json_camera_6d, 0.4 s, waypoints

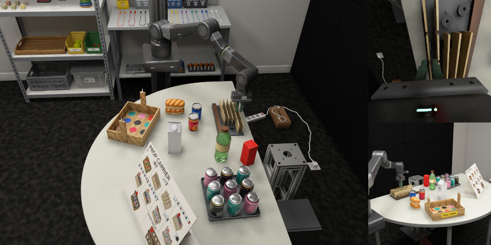R 324 -76 1791, -2 76 66, -100 3 -6, 14. Base. Camera 1184, 2 -76 -65
{"arm": {"position": [0.324, -0.076, 1.791], "rotation": [0.064, 0.655, -0.753, -0.998, 0.028, -0.061], "gripper": 0.014}, "base": [0.000, 0.000, 0.000]}

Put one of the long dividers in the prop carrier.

{"arm": {"position": [0.325, -0.066, 1.800], "rotation": [0.064, 0.656, -0.752, -0.998, 0.027, -0.062], "gripper": 0.000}, "base": [0.000, 0.000, 0.000]}
